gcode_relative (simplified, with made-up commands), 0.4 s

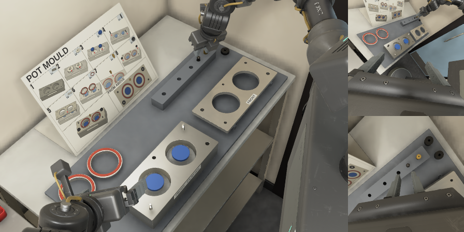R 439 -698 941, 24 -26 -94, -74 -67 0, 28. L 458 35 1234, -4 -75 -66, -92 -24 32, 110. Base. Camera 223 426 2001, 17 -61 -78, -97 -26 -1

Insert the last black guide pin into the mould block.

T1 G91 G1 X1.0 Y-11.2 Z-4.9 A0.0 B0.0 C-2.2 S28.4
